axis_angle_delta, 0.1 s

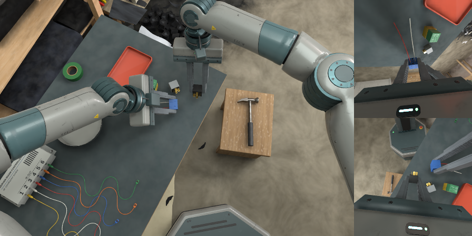R 646 17 69, -38 1 -93, 27 96 -10, 27. L 606 107 66, 13 -55 -83, 96 -13 23, 29. Camera 322 140 880, 28 -5 -96, -17 -99 1

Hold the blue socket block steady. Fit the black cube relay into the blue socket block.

right position: -0.5 0.0 0.7; rotation: -0.16 0.29 -0.95 11.7; gripper: 0.0
left position: 0.1 0.0 0.7; rotation: -0.04 -0.96 -0.26 5.7; gripper: 0.0
